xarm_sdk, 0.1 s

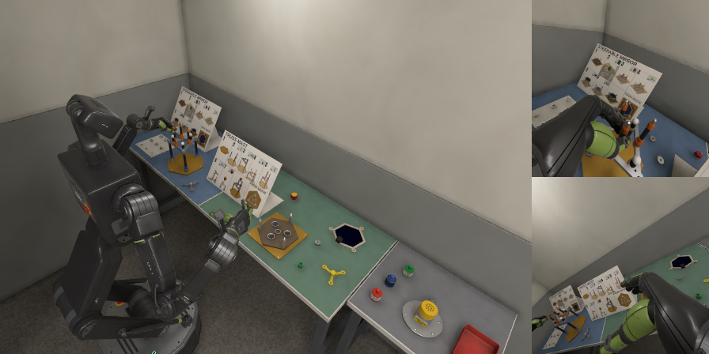R 276 -381 376, 23 92 -31, 97 -25 0, 96, tips 15 -12 123, 21 106 124, 4 106 125, -13 107 122, -28 104 102. L 519 394 248, 62 -45 -65, -58 -81 1, 6, tips 15 -34 124, 24 -54 125, 6 -56 126, -10 -43 57, -22 -41 52. Base. Camera -196 -995 1141, 57 54 -63, 71 -70 4
right.set_servo_cartesian([276.5, -380.5, 376.5, -179.6, -72.0, 75.3])
right.set_gripper_position(850)
right.move_thumb(15.0, -12.1, 123.0)
right.move_index(21.1, 105.7, 124.2)
right.move_middle(4.0, 106.3, 125.3)
right.move_ring(-12.5, 106.7, 121.6)
right.move_little(-28.1, 104.4, 102.2)
left.set_servo_cartesian([519.1, 394.5, 248.5, 179.2, -49.7, -35.2])
left.set_gripper_position(55)
left.move_thumb(15.4, -34.1, 124.5)
left.move_index(23.5, -54.3, 125.3)
left.move_middle(6.4, -56.3, 125.6)
left.move_ring(-10.0, -42.7, 57.2)
left.move_little(-21.7, -41.5, 51.8)
base.move(0.0, 0.0, 0.0)

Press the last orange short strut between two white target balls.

right.set_servo_cartesian([276.1, -380.5, 376.6, -179.8, -72.1, 75.6])
right.move_thumb(14.9, -12.0, 123.1)
right.move_index(21.1, 105.6, 124.2)
right.move_ring(-12.6, 106.7, 121.6)
left.set_servo_cartesian([518.8, 394.7, 247.7, 179.1, -49.7, -35.1])
left.set_gripper_position(0)
left.move_thumb(16.1, -42.5, 122.0)
left.move_index(22.9, -51.4, 124.4)
left.move_middle(5.6, -51.8, 124.0)
left.move_ring(-10.1, -42.9, 57.1)
left.move_little(-21.1, -40.7, 52.5)
base.move(0.1, -0.2, 0.0)
